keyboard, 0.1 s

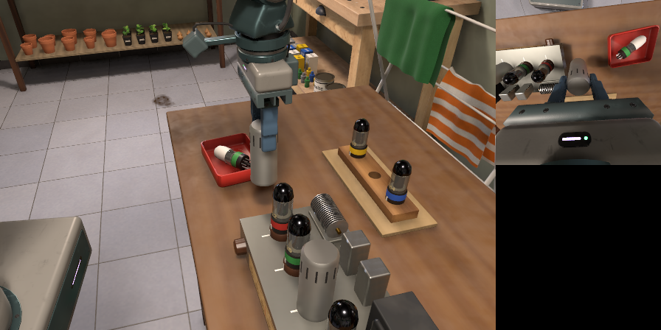R 17 319 523, 1 100 1, -24 0 97, 42. Base. Camera 1345, -1 58 81, 100 2 0

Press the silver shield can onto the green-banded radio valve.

> d4 r17 s16 x10
